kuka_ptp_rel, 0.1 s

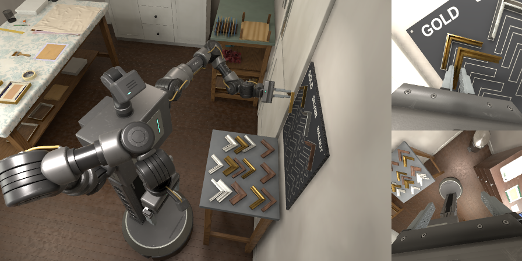R joints 163 25 -125 107 -77 61 158, 392 -234 1476, 0 0 -100, 0 -100 0, 110. L joints 21 90 -54 113 48 -24 26, 559 589 1309, 97 15 18, 24 -67 -71, 15. Torso joints 900. Base. Camera 622 -438 2198, -31 53 -79, 87 49 -1

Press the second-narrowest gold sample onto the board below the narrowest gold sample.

R: PTP_REL {A1 0.08, A2 0.12, A3 0.03, A4 0.14, A5 -0.01, A6 0.00, A7 0.04}
L: PTP_REL {A1 0.00, A2 -0.05, A3 0.01, A4 0.06, A5 0.05, A6 -0.04, A7 -0.13}
L: GRIP(0.0)
